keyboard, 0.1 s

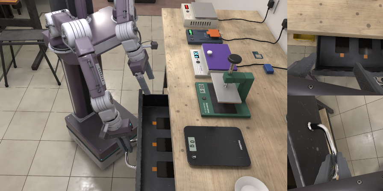R -45 898 589, 33 93 -14, -94 33 3, 13. L 40 740 816, 35 93 -7, -18 0 -98, 91. Camera 946, 2 70 71, 100 -2 0

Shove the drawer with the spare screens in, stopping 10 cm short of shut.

R> d20 x5
